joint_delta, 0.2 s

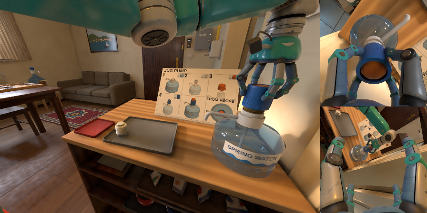R joints 20 107 52 139 -53 60 -61, 253 -195 523, 63 60 -50, 73 -68 10, 126, tips 0 -73 123, 72 0 123, 0 72 123, -72 0 123. L joints 89 12 -56 55 -104 102 163, 533 -2 218, -1 0 -100, -26 97 1, 53, tips 0 33 123, 33 0 123, 0 -33 123, -33 0 123. Torso joints 402. Head 35 22. Camera 153 54 291, 76 54 -37, 58 -82 0

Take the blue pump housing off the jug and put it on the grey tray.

L527504511492515521498485t500486496i481500494m500519494r520500494
